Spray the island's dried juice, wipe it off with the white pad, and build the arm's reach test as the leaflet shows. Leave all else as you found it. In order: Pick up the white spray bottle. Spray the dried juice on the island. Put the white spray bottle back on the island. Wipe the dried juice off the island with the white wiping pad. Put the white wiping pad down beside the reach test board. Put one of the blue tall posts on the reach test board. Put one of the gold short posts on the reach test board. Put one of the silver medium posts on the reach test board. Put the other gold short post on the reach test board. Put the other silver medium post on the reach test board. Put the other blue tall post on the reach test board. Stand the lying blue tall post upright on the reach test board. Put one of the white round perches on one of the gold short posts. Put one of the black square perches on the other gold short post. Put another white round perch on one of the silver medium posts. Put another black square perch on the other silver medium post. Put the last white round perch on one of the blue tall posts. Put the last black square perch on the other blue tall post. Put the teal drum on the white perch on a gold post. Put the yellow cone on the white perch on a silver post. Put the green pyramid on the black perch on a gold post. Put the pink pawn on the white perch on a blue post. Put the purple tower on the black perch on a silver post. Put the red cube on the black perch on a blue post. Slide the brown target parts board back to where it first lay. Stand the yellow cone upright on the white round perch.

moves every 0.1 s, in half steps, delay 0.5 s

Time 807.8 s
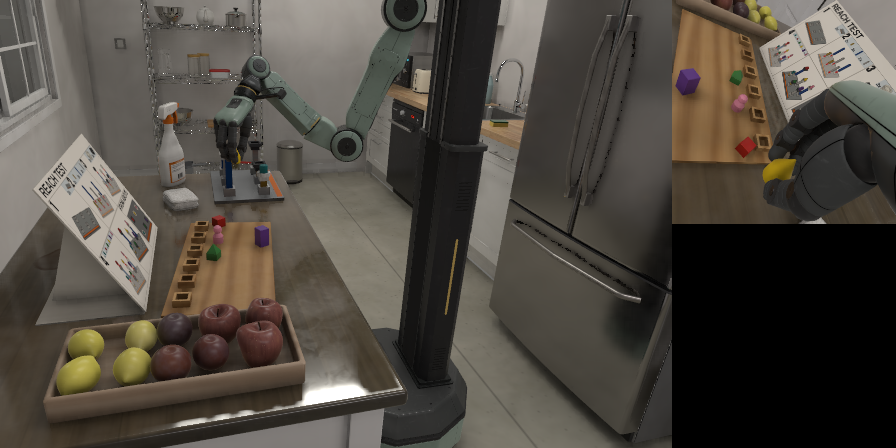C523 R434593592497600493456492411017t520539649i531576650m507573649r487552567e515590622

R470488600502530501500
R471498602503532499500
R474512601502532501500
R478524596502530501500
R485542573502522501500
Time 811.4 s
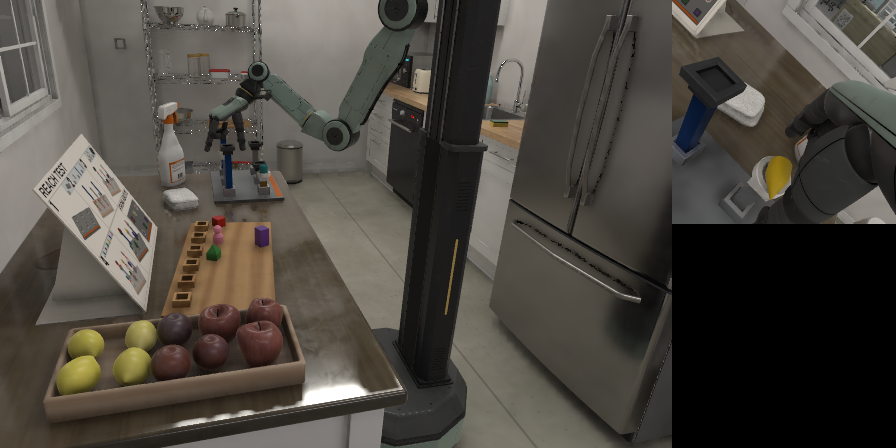C523 R416603650496600495414494450072t519496650i522622650m507553594r487549577e511587639

R500476500t500507501i499498500
R500450500t500511501i499495500
R501432498t500512501i500493500
R500426494t500511500i500495499
R500434473t500510500i500496498
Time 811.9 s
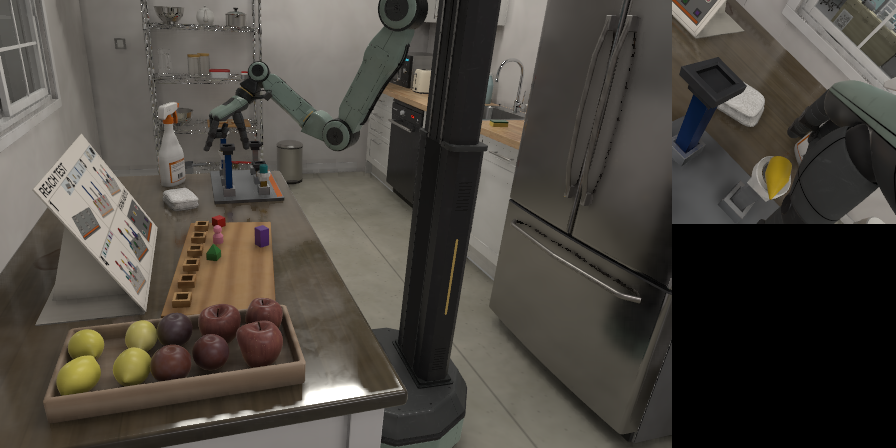C523 R416603650496600495414494450081t519487647i520621650m508553590r487548580e511587639

R500448448t500511500i500495499
R500466422501498498500t500511500i500493500
R500480403500496500500t500511500i500490500
R502492396500494500500t500509500i500489500
R504498396500492500500t500503500i500490500
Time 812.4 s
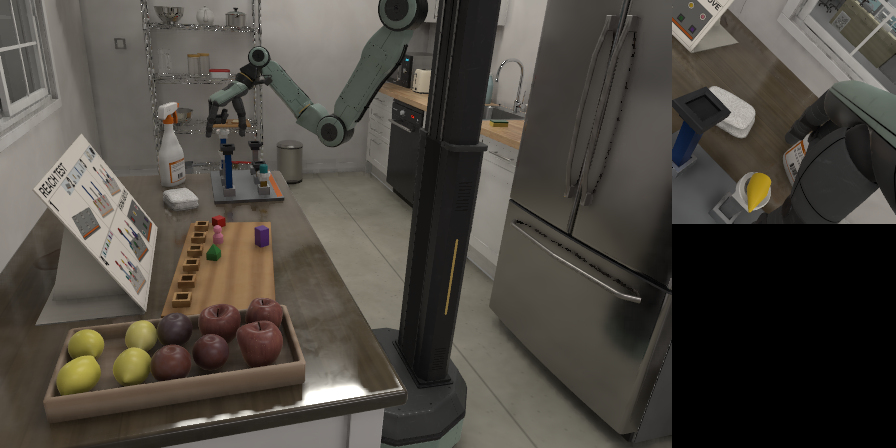C523 R416589650496600495414494450062t520501649i520611651m508553590r487548580e505584642

R504504396500492500500t500502500i500496500
R506508397500492500500t500499500i500499500
R508510397498488499500t500505499i500495499m500500498r500500499
R510514398498486499500t500501500i500498500m500500499r500501500
R510516398500486500500t500503500i500496500
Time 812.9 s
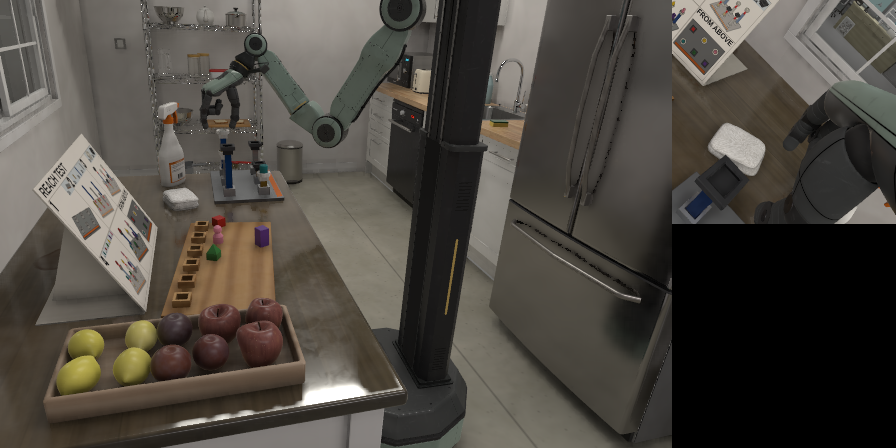C523 R416581628496600496415495448039t520517649i520599650m508553590r487548580e502584634

R512518399500486500500t500499500i500501500m500500501r500500501
R513518399500484500500t500499500i500501500
R513520399500482500500
R513522401500480500500
R515524402500480500500
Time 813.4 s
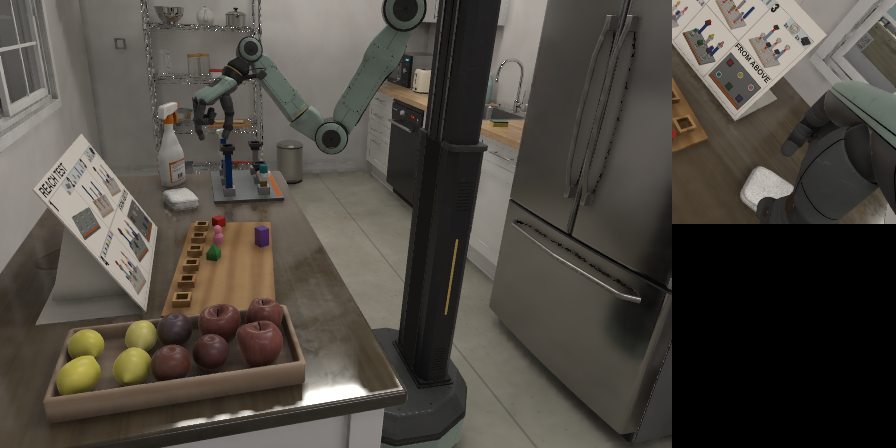C523 R418583599497600496420495440032t520521648i520591650m508553589r487548579e503585622

R517526402499478502500
R519528401499476502500
R519530403500476500500
R519532403500476500500
R520536406500474500500
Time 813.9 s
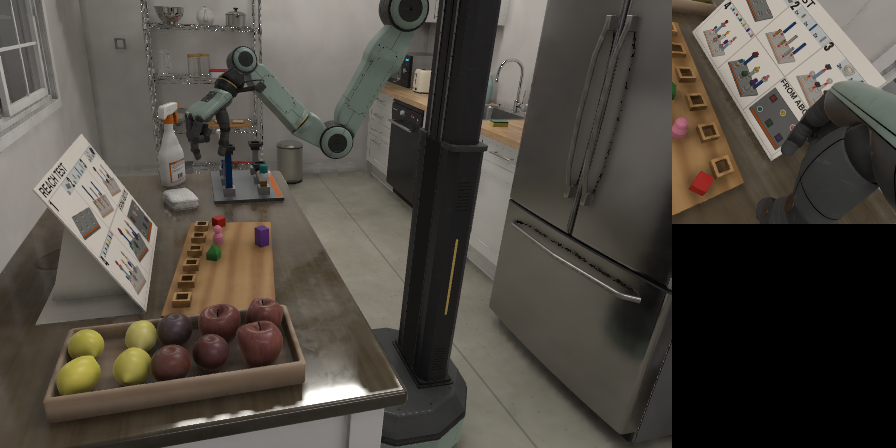C523 R421589570499600497431497427033t520520649i520592650m508553589r487548580e505585611

R521538408500472500500
R521540408500472500500
R522546411500472500500
R522554419500474500500
R520560431497476501500
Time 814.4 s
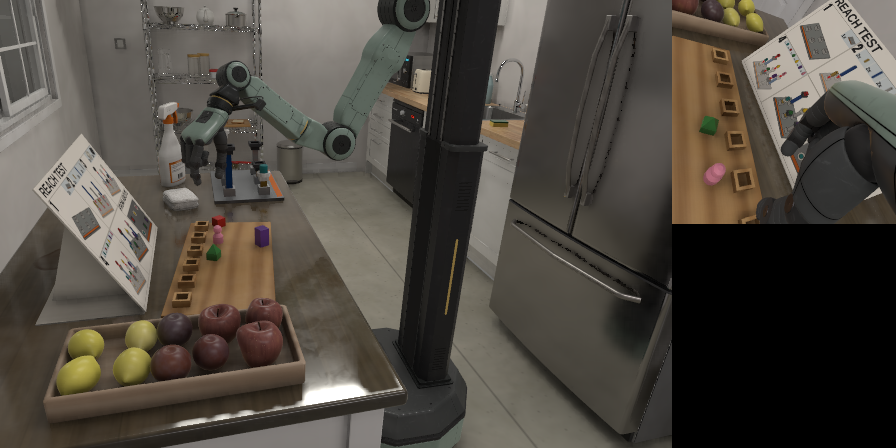C523 R426597543499600499449499414033t520520649i520592650m508553589r487548580e505584602

R513556458497484501500
R505546485
R501526498
R499508502
hold
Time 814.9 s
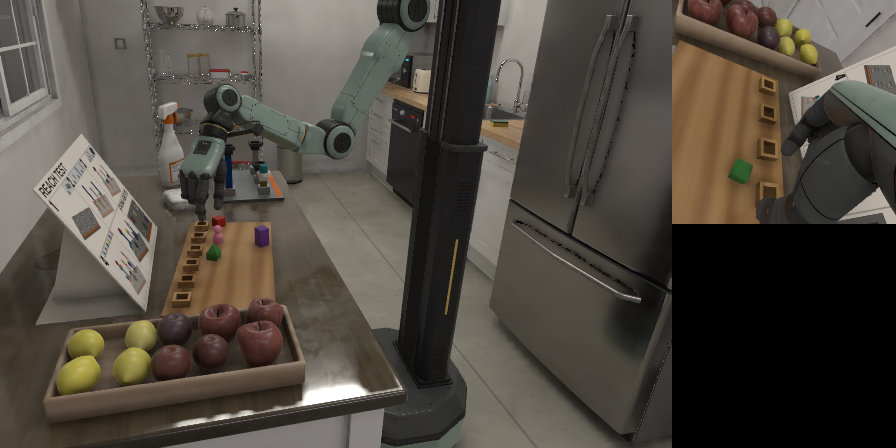C523 R432610517500600501474501403033t520520649i520592650m508553590r487548580e503580591

hold
R500512500500498500500t500502500i500499500
R498522499t500505500i500495500
R498526499
R500526500t500504500i500495500
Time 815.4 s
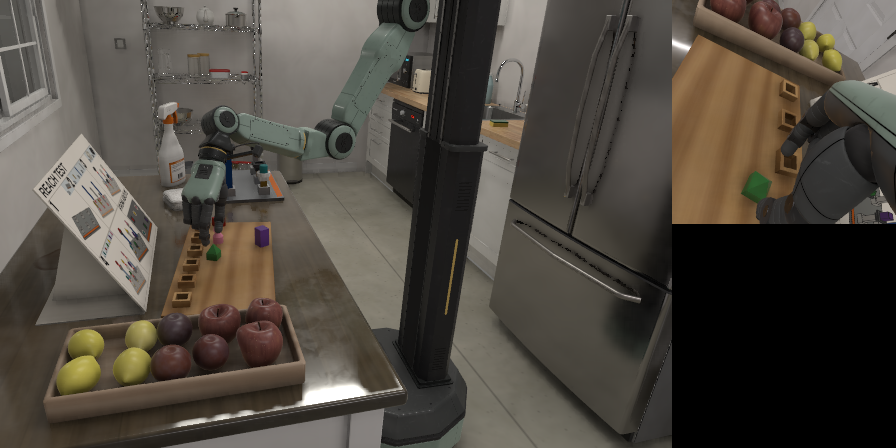C523 R434620512500600500481500402033t520520649i520592650m508553590r487548580e504580590

R500528500t500504500i500495500
R500528500
R500524500t500504500i500495500
R500522500t499504500i500495500
R500512500t500504500i501495500
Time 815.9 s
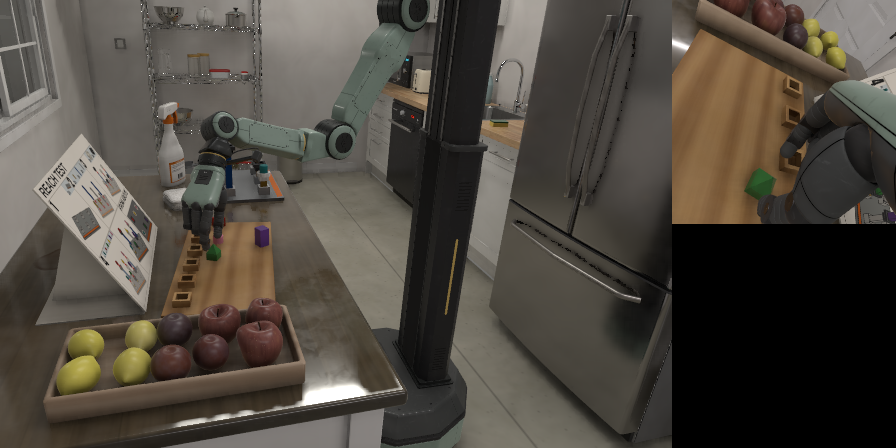C523 R434624511500600500482500402028t520524649i520589650m508553589r487548580e504580590

Rt500504500i501495500
Rt500504500i500495500
Rt500504500i500495500
Rt500504500i500495500
Rt500502499i500498499
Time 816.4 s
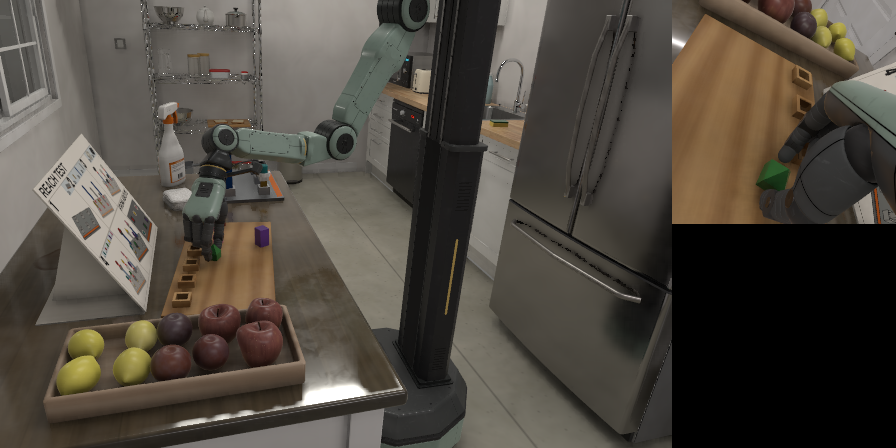C523 R434631511500600500482500402019t520529649i520582650m508553589r487548580e505581590

Rt500506498i501494498m500500498r500500498
Rt501510497i502490497m500499496r500500496
Rt501511497i502490497
Ri501489497m500500496r500500496
R500496500m500500496r500500497
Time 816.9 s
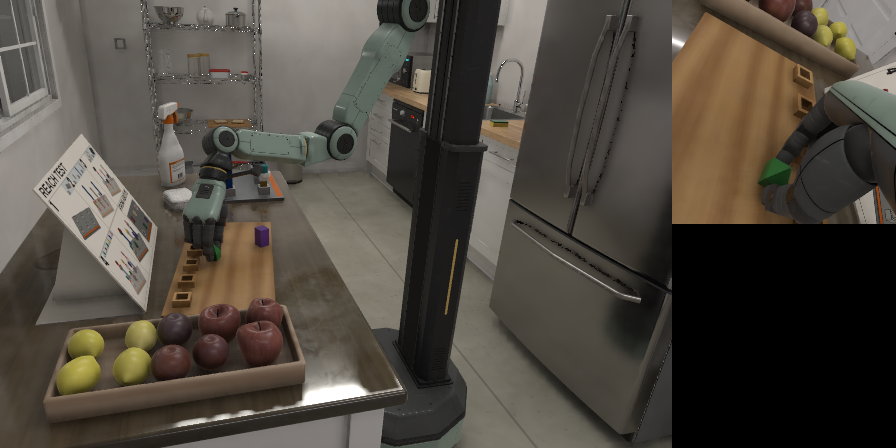C523 R434631511500600500482500402011t520534649i521576651m508553589r487548580e505581591

R501480504m500500496r500500497
R504460514500502500500m500500496r500500497
R511446537500508500500
R517440564500512500500m500500496r500501497
R520444582500514500500
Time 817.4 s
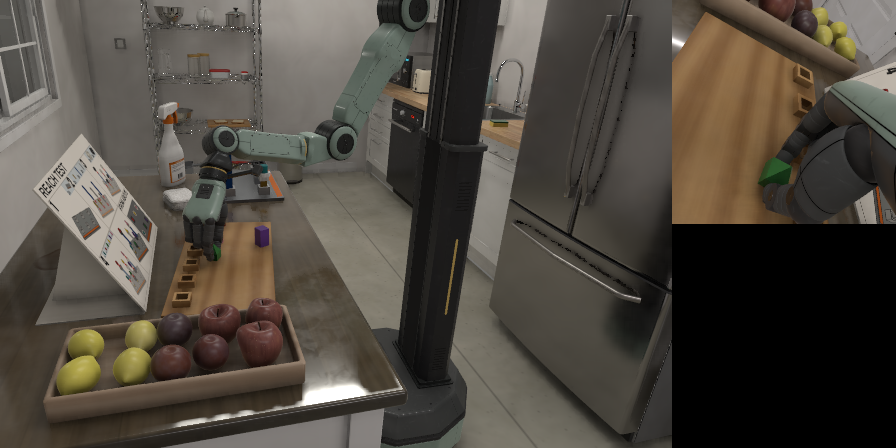C523 R434631511500600500482500402009t520535648i521575650m508552585r487549576e505581591

R521450591501516498500m500501497r500501497
R519458597501518498500
R517462598501518498500m500502498r500501498
R516466600503518497500
R514468599503520497500
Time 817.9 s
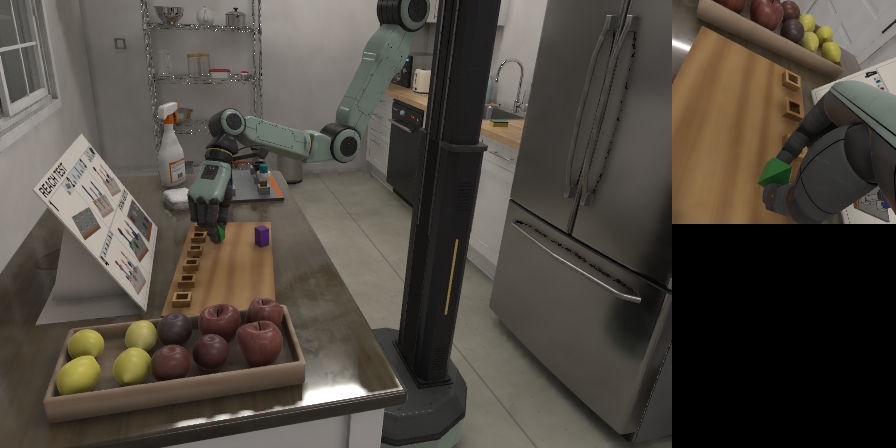C523 R436620519499600500476499403010t520535648i521575650m508552579r487549571e509584595

R512472600503522499500
R511474604503522499500
R511476604503522499500
R509478604503522499500
R506480605503524497500
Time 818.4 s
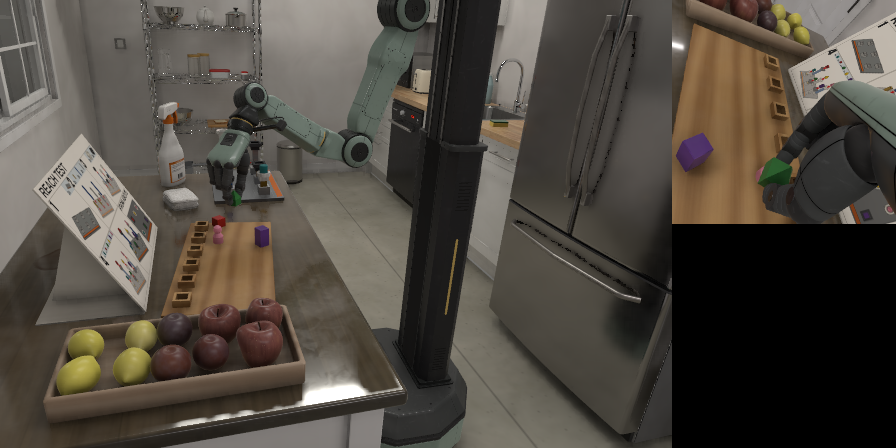C523 R441608546499600499460499408011t520535648i521575650m508554575r487550568e519591607

R504482606501524496500
R504484606503524499500
R502486606503526499500
R499490607503526499500
R499494607503526499500
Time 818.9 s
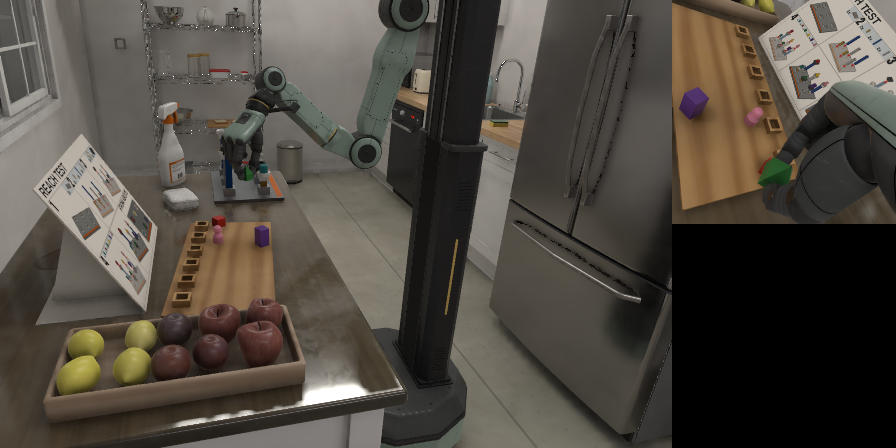C523 R445600574499600499442499419011t520535648i521575650m508555575r487551568e527594616

R497496606503528499500
R495498608503528499500
R492502609503528499500
R490508608503530499500
R489514606502530501500
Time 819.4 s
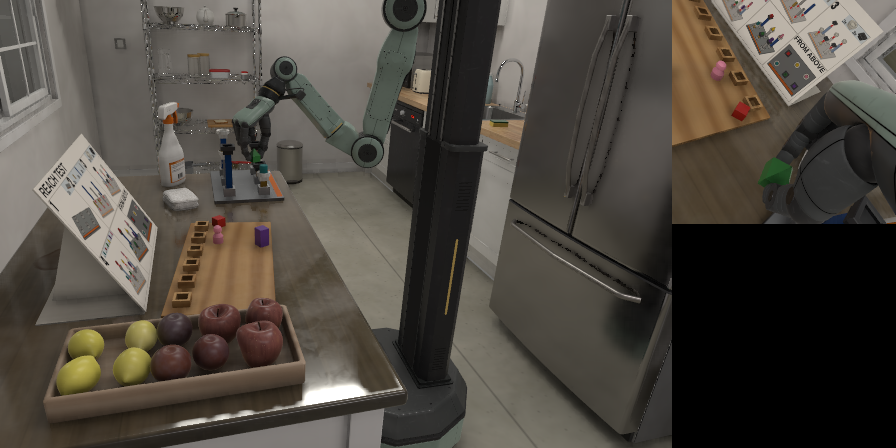C523 R446596604500600499424499435011t520535648i521575650m508555575r487551568e531594622

R488522603504528501500
R486534596504528499500t502510498r500501500
R486546582503524499500
R490550551502516501500
R495546523502508501500
